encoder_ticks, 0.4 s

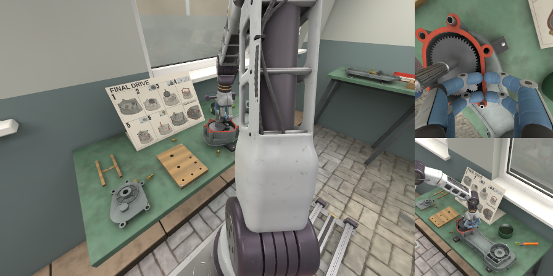R joints 36 25 105 0 52 -11, 729 -310 97, -2 2 -100, 90 -43 -3, 1, tips 18 -9 131, 18 8 131, -18 9 130, -18 -9 130. Torso joints 328. Base. Head -39 40. Camera 303 136 490, 59 -48 -64, -63 -77 0
2462,2332,3237,2051,2643,1924,1,18,-9,131,18,8,131,-18,9,130,-18,-9,130,328,0,0,2048,1601,2504

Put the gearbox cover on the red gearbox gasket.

2462,2332,3237,2051,2643,1925,12,18,-14,130,18,14,131,-18,15,130,-18,-15,130,328,0,0,2048,1601,2504
